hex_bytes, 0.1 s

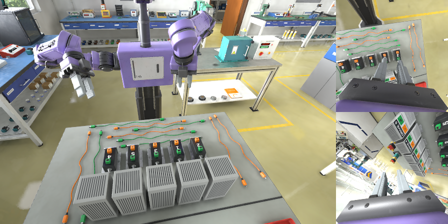R -280 310 441, 41 56 -72, 34 64 69, 29. L 79 329 556, 15 95 27, 98 -10 -20, 29. Base. Camera 787, 2 66 75, 100 -2 0

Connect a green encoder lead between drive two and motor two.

7CA845874861733711B247FD8098467DE83185DB1A800800800
